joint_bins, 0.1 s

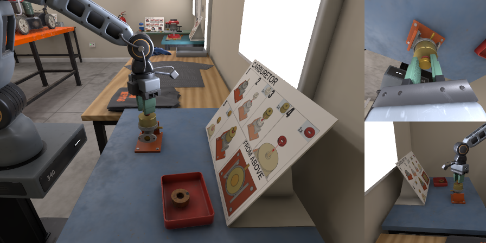R joints -14 13 111 0 56 152, 453 99 134, 1 0 -100, 67 -74 0, 25. Torso joints 460. Camera 591 -518 427, -3 87 -48, 100 4 0

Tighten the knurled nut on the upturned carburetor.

128 128 128 128 128 132 0 128
